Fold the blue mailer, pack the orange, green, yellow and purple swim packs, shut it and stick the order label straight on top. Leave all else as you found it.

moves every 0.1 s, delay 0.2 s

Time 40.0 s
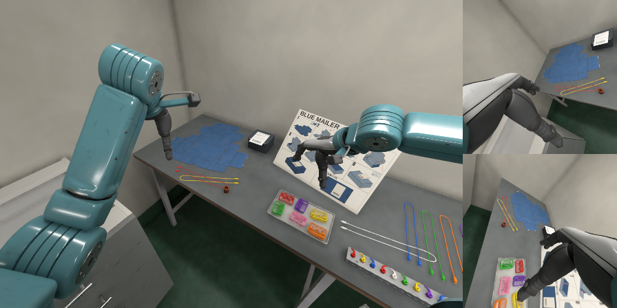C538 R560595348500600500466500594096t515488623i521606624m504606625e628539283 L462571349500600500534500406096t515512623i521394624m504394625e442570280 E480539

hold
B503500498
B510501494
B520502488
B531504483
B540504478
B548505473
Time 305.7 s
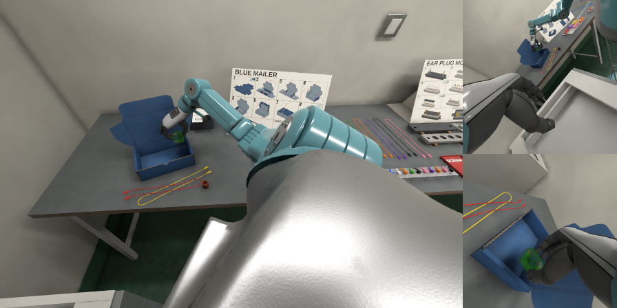C546 R446623392490596525407501463036t515521624i521572625m504572625e521590343 L387576218502600499483499401052t515487625i521420625m504420625e414562144 E433547

R464515490
R473523492
R484529495
R492531497
R497530499501500500500
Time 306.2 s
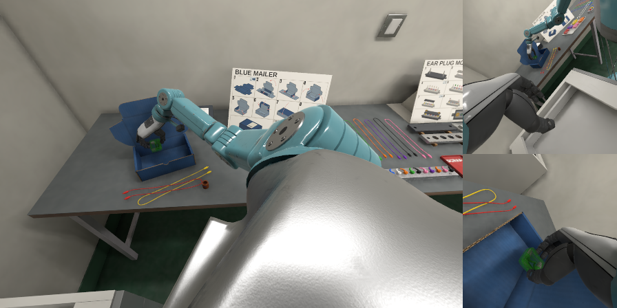C546 R426630386489596525408500461036t515521624i521572625m504572625e504589339 L387576218502600499483499401052t515487625i521420625m504420625e414562144 E433547

R499527499
R500519500
R500509500t500515497
hold
hold
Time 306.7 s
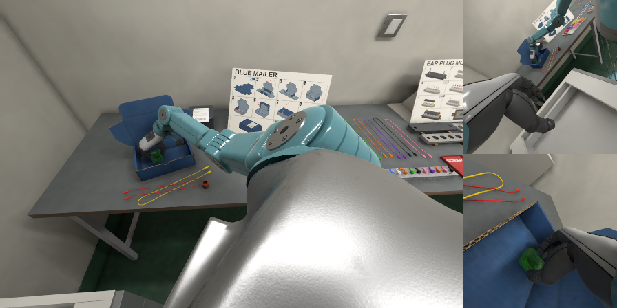C546 R423644385489596526408500461036t515521624i521571625m504572625e501590336 L387576218502600499483499401052t515487625i521420625m504420625e414562144 E433547

R500502503
R499501505
hold
R500501502
hold
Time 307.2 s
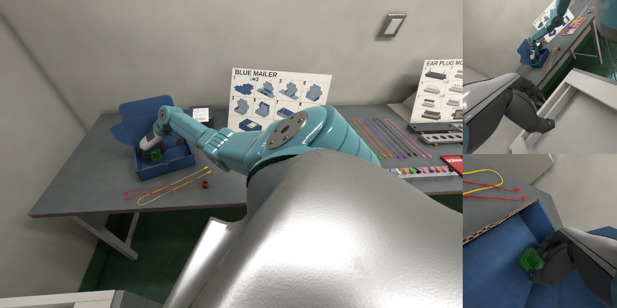C546 R423644386489596526408500461036t515521624i521571625m504572625e500589337 L387576218502600499483500401052t515487625i521420625m504420625e414562145 E433547

hold
Rt500507499i500495499m500497499
Rt501500500i500499500m500499500
Rt500499500i500501500m500501500
Rt500499500i500502500m500502500
Rt500498500i500502500m500503500
Rt500497500i500503500m500503500
Rt500495500i500506500m500506500
hold
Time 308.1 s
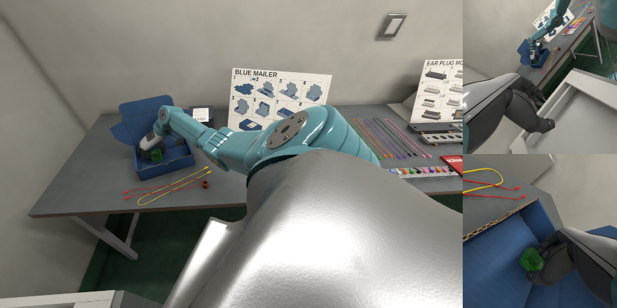C546 R423644386489596526408500461041t515518624i521574625m504574625e499589337 L387576218502600499483499401052t515487625i521420625m504420625e414562144 E433547

hold
hold
R501489501i500501500
R503470501
R509460502
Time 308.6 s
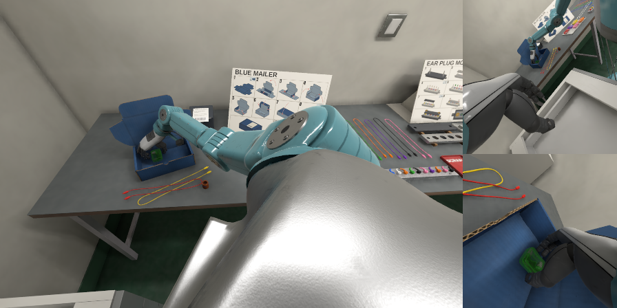C546 R423644386489596526408500461051t515514624i521580625m504580625e499589337 L387576218502600499483499401052t515487625i521420625m504420625e414562144 E433547

R517462505
R526472508
R535481511
R544489513
R549494514
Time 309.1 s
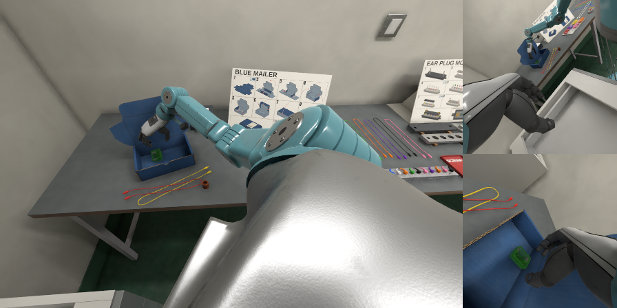C546 R432627389489596526408500461052t515513624i521580625m504580625e508589341 L387576218502600499483500401052t515487625i521420625m504420625e414562144 E433547

R551496513
R550497513500501500500
R549498510499505500500e534504496
R547499506499508500500e533507491
R545500501500511499500e534510486
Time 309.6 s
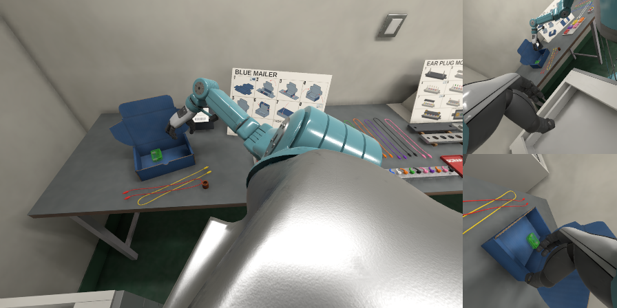C546 R455624395489596526408500461052t515513624i521580625m504580625e527590343 L387576218502600499483500401052t515487625i521420625m504420625e414562144 E433547

R543501497500514499500
R541501494500517499500
R540501493500518500500
R540501493500519500500
R540501493500519500500
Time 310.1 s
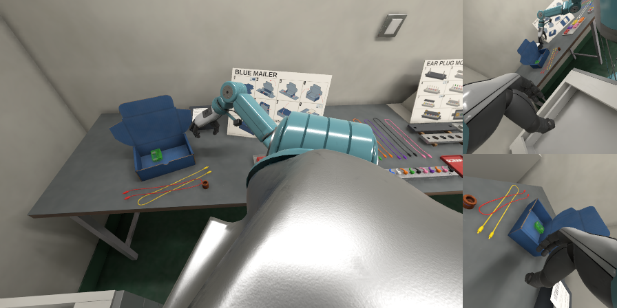C546 R480624395496596528401500486052t515513624i521580625m504580625e545596335 L387576218502600499483500401052t515487625i521420625m504420625e414562144 E433547

R540501493500519499500
R540501493499519499500
R540501493499519500500e513509472
R540501492500519500500e511509471
R539501492500519499500e511508472
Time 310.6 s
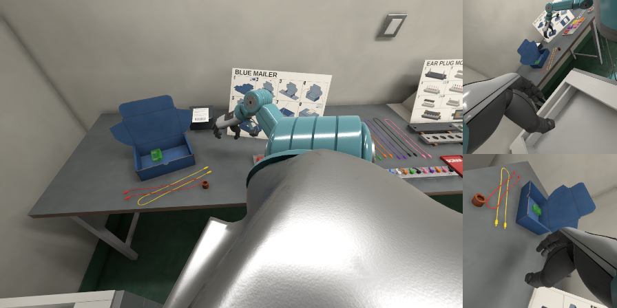C546 R502624391505596527402500520052t515513624i521580625m504580625e557601321 L387576218502600499483500401052t515487625i521420625m504420625e414562144 E433547

R539501493500519499500e510506474
R540501493500519500500e508505474
R540501493500518500500
R540502493500518499500
R540501493500519499500
